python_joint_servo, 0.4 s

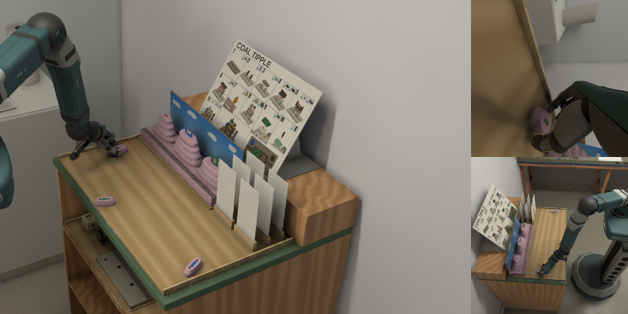R joints -41 67 100 -43 -56, 536 391 28, 67 -7 -73, 13 99 3, 30, tips 15 15 124, 15 78 125, 6 44 74. Torso joints 807. Camera -8 -1338 1161, 42 73 -54, 89 -46 7
arm.servo_j([-0.719, 1.175, 1.747, -0.744, -0.970])
arm.gripper.move(0.030)
arm.move_thumb(0.015, 0.015, 0.124)
arm.move_index(0.015, 0.078, 0.125)
arm.move_middle(0.006, 0.044, 0.074)
torso.move(0.807)

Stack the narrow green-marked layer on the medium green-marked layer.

arm.servo_j([-0.720, 1.194, 1.731, -0.750, -0.970])
arm.gripper.move(0.023)
arm.move_thumb(0.015, 0.021, 0.124)
arm.move_index(0.015, 0.071, 0.125)
